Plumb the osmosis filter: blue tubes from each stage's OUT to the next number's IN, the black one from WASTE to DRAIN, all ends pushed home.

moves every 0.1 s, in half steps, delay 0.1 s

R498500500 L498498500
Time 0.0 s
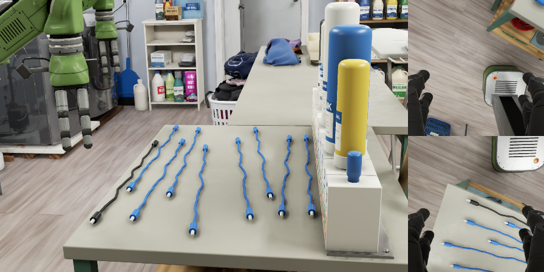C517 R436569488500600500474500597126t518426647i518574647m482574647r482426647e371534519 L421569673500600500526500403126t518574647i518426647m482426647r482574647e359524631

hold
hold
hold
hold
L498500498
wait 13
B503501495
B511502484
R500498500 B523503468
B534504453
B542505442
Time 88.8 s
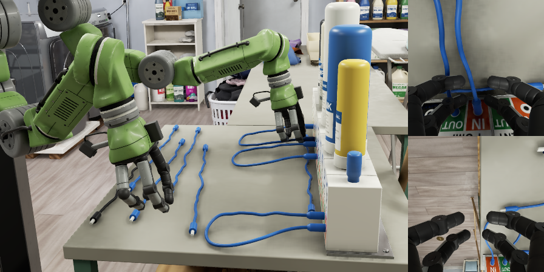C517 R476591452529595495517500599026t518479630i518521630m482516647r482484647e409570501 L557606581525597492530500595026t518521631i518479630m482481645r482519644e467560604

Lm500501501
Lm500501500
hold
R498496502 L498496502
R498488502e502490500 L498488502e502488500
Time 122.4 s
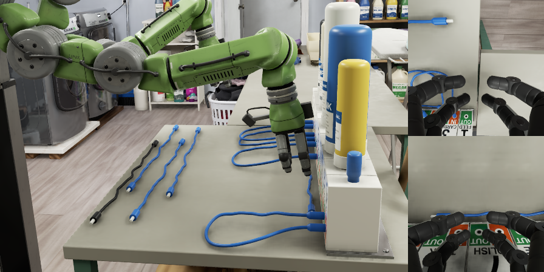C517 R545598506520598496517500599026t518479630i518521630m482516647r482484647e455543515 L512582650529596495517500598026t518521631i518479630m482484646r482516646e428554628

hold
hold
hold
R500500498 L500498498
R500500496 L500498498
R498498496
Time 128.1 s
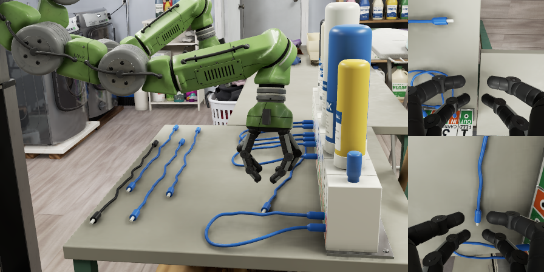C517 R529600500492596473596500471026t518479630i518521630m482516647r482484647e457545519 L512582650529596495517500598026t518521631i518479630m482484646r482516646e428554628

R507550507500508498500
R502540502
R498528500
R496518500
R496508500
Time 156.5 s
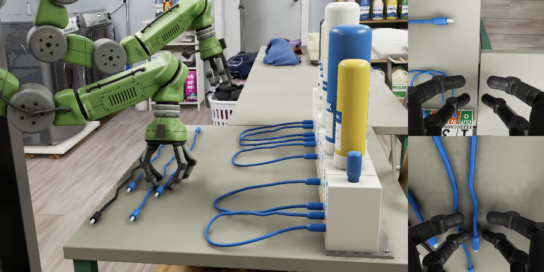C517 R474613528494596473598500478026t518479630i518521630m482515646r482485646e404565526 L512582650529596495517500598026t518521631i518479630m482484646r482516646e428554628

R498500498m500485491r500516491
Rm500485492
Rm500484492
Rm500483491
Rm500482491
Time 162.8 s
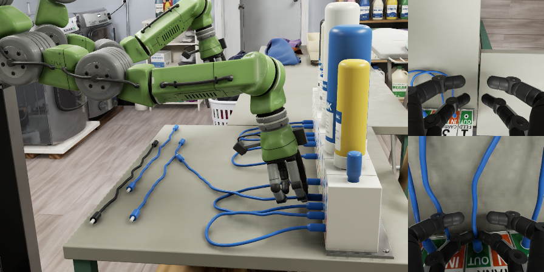C517 R541607488526596493525500597026t518479630i518521630m482508643r482490643e449545508 L512582650529596495517500598026t518521631i518479630m482484646r482516646e428554628

hold
hold
Rr500519490
Rm500505499r500496499
Rm500513498r500487498
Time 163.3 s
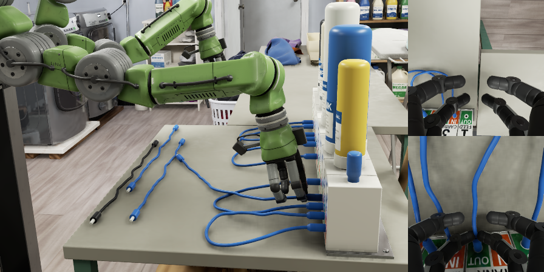C517 R541606488526596493525500597026t518479630i518521630m482509643r482491643e448545508 L512582650529596495517500598026t518521631i518479630m482484646r482516646e428554628

Rm500512497r500488497
Rm500512500r500490501
Rm500502503r500499503
Rm500497504r500504504
Rm500495504r500505503
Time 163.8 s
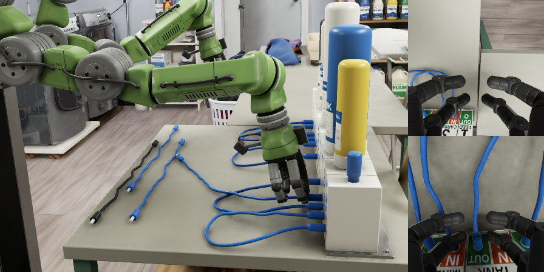C517 R541606488527596493525500597027t518478630i518521630m482521643r482479643e448545508 L512582650529596495517500598026t518521631i518479630m482484646r482516646e428554628

Rr500504502
hold
Rm500498501r500501501
hold
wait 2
R492486501500496500500
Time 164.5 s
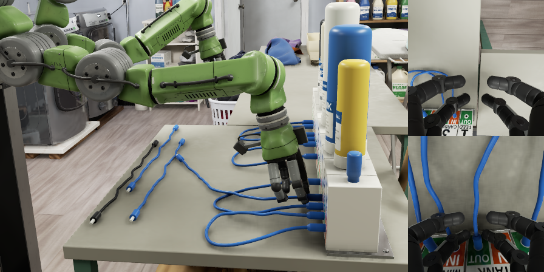C517 R541606488527596493525500597026t518479630i518521630m482516647r482483647e448545508 L512582650529596495517500598026t518521631i518479630m482484646r482516646e428554628

R484470502500490500500
R467452509500476500500
R454444521500462500500
R445458536500452500500
R441482550500446502500
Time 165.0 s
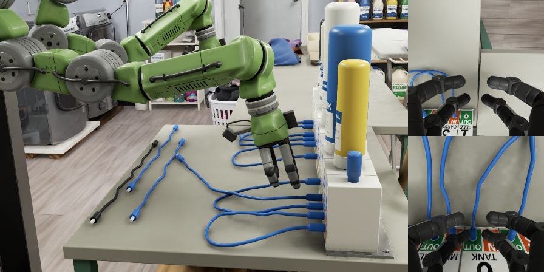C517 R535597491528596497508500600026t518479630i518521630m482516647r482484647e442546509 L512582650529596495517500598026t518521631i518479630m482484646r482516646e428554628

R442498560500442502500
R444502562502440502500
R446502562502440502500
R446504564500442502500
R446504564500442502500
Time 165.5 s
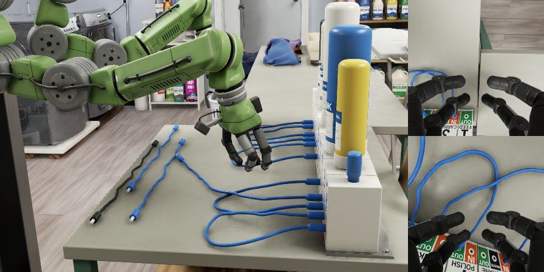C517 R520595506525596512457500590026t518479630i518521630m482516647r482484647e430550513 L512582650529596495517500598026t518521631i518479630m482484646r482516646e428554628

R446502564500442502500
R448502564502442500500
R450504565502442500500
R453504567500442502500
R453502567500442502500
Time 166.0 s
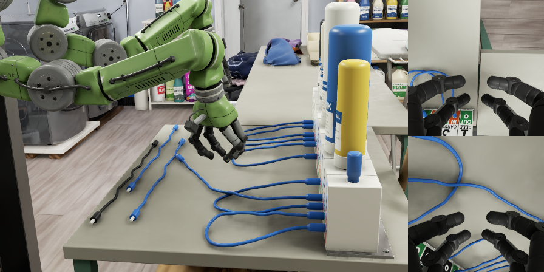C517 R506596524516596523416501555026t518479630i518521630m482516647r482484647e421551517 L512582650529596495517500598026t518521631i518479630m482484646r482516646e428554628

R451502567502442502500
R451502569502442502500
R451502571500442500500
R453502569500444500500e492498519
R456502565502448500500e496502519
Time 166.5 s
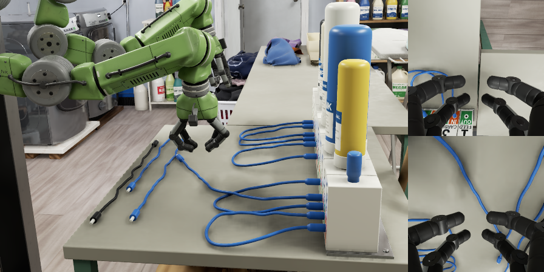C517 R493597543501596527400500503026t518479630i518521630m482516647r482484647e416550522 L512582650529596495517500598026t518521631i518479630m482484646r482516646e428554628

R462502558502454502500
R472500543502466502500
R482500524500480500500
R491498509500490500500
hold
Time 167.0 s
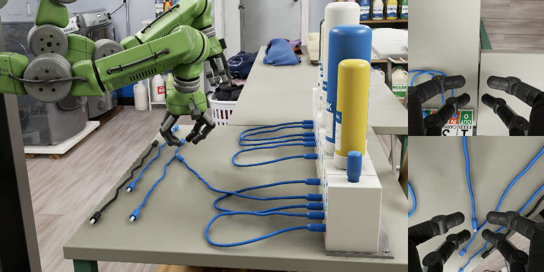C517 R484597557491596526406500467026t518479630i518521630m482516647r482484647e415549526 L512582650529596495517500598026t518521631i518479630m482484646r482516646e428554628

hold
hold
R500510504
R503522508500498500500
R505540512500494498500
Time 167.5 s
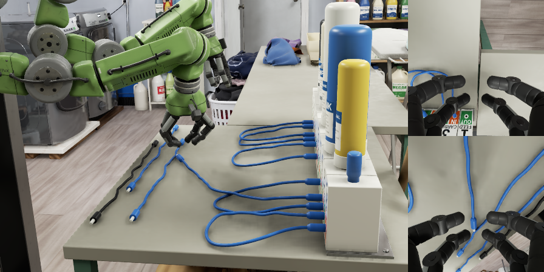C517 R484599558490596526406499465026t518479630i518521630m482516647r482484647e415549526 L512582650529596495517500598026t518521631i518479630m482484646r482516646e428554628

R505554514500494498500
R503552510502496500500
R498542502
R498530498
R498520498
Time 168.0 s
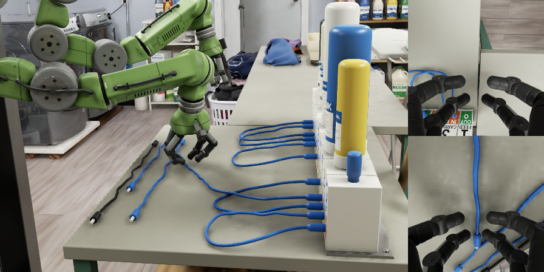C517 R485611560489596526408499462026t518479630i518521630m482516647r482484647e417554527 L512582650529596495517500598026t518521631i518479630m482484646r482516646e428554628

R498508498
hold
Rm500501500
hold
R496502500m500502500
R495498507r500500501
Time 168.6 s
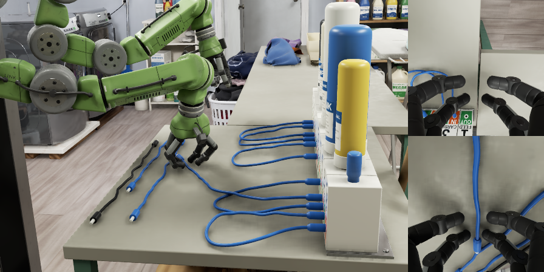C517 R485613560489596526408500462026t518479630i518521630m482516646r482484646e417555527 L512582650529596495517500598026t518521631i518479630m482484646r482516646e428554628

R491494511m500502501
R493498509m500500501r500499501
R496504502m500499500
R498504500
R498504498m500498499r500500499
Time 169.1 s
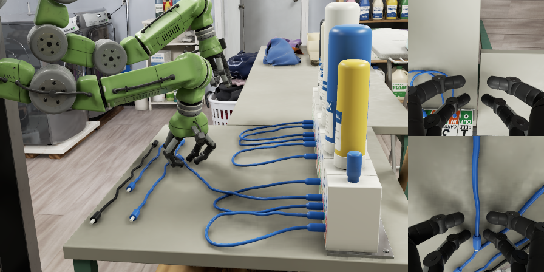C517 R485613562489596526408500462026t518479630i518521630m482517647r482484647e416556528 L512582650529596495517500598026t518521631i518479630m482484646r482516646e428554628

Rm500497499
R498498498m500497499r500499499
Rm500497500
Rm500499500r500499500
R498500500m500501501r500500501
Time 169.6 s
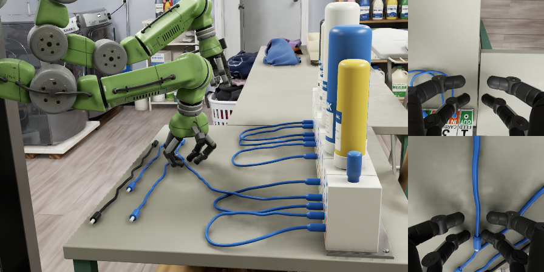C517 R485613562489596526408500462026t518479630i518521630m482514646r482483646e416556528 L512582650529596495517500598026t518521631i518479630m482484646r482516646e428554628

Rm500502501
hold
R498502498m500503500
R498504498500500498500m500504500r500501500
Rm500505500
hold
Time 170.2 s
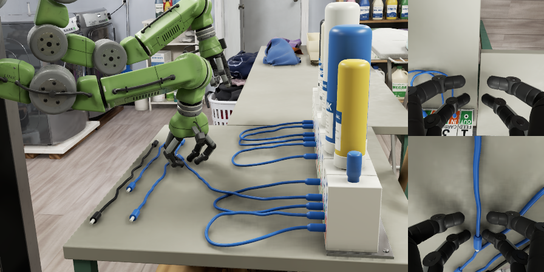C517 R485613562490596526408501462026t518479630i518521630m482516646r482484646e416556528 L512582650529596495517500598026t518521631i518479630m482484646r482516646e428554628

Rm500504501r500500501
Rm500502502
Rm500487499r500513497
Rm500478492r500521490
hold
hold
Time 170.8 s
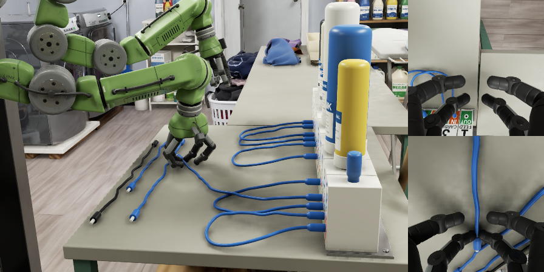C517 R484613562490596526408501462026t518479630i518521630m482510645r482492644e416556528 L512582650529596495517500598026t518521631i518479630m482484646r482516646e428554628

Rr500515492
Rr500516492
Rr500517491
hold
hold
Rr500518490
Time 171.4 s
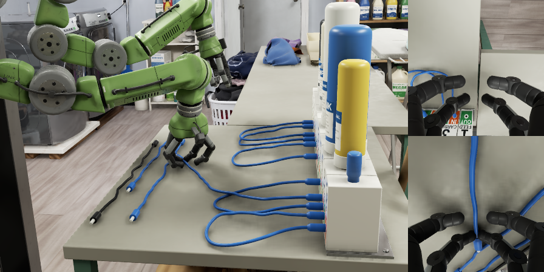C517 R485613562490596526408501462026t518479630i518521630m482510645r482492644e416556528 L512582650529596495517500598026t518521631i518479630m482484646r482516646e428554628

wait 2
R498486498500502500500
R498468498500506500500
R500438496500512500500m500485493
R503412492500518500500m500484493
R512410479500534500500m500483493r500519490
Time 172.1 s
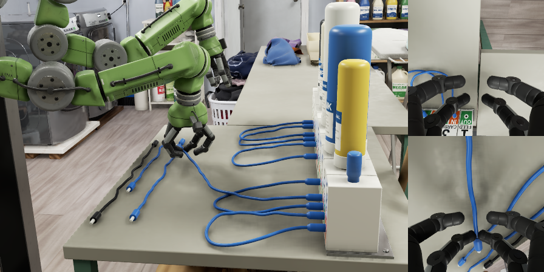C517 R485604561492596527405501468026t518479630i518521630m482510645r482492644e415554528 L512582650529596495517500598026t518521631i518479630m482484646r482516646e428554628

R523424466500548500500
R532454457500556500500
R538484454500558502500
R540500454500558502500
R541504452498558500500
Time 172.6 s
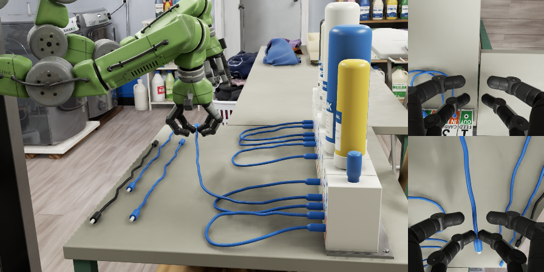C517 R493591551504596528401500515026t518479630i518521630m482510645r482492644e417551525 L512582650529596495517500598026t518521631i518479630m482484646r482516646e428554628

R540506454498558498500
R540504456500558498500
R540504458500558498500
R542504458500558500500
R542504458500558500500e520500496
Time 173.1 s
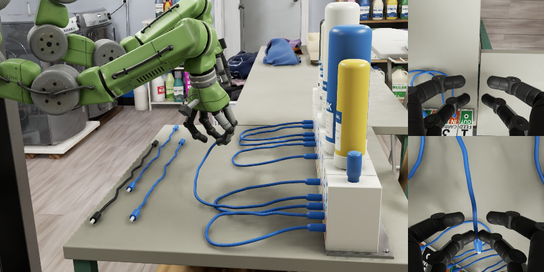C517 R505592539518596521424500564026t518479630i518521630m482510645r482492644e420555523 L512582650529596495517500598026t518521631i518479630m482484646r482516646e428554628

R544504459498558498500
R544506461498558498500
R544504461500558498500
R546504461500558498500
R548506463500560500500
